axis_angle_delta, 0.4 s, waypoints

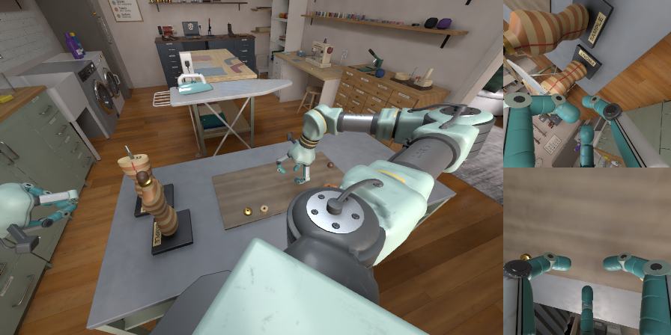R 200 -590 98, 18 9 -98, -88 -42 -20, 51, tips 0 -34 135, 29 17 134, -29 17 134. L 561 -74 243, 24 -60 -77, -29 71 -64, 9, tips 0 0 147, 17 -9 108, -16 -10 108. Base. Head -59 42. Camera 67 -74 598, 38 -63 -67, -85 -52 0

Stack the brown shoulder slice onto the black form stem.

right position: -12.9 -8.4 -5.3; rotation: 0.07 -0.08 0.99 18.9; gripper: 5.2; thumb: 0.0 0.1 0.0; index: -0.1 0.0 0.1; middle: 0.0 0.0 0.0
left position: 0.0 0.0 0.0; rotation: -0.50 0.83 0.24 0.1; gripper: 1.0; thumb: 0.0 0.0 0.0; index: 0.0 0.0 0.0; middle: 0.0 0.0 0.0
base: 0.0 0.0 0.0
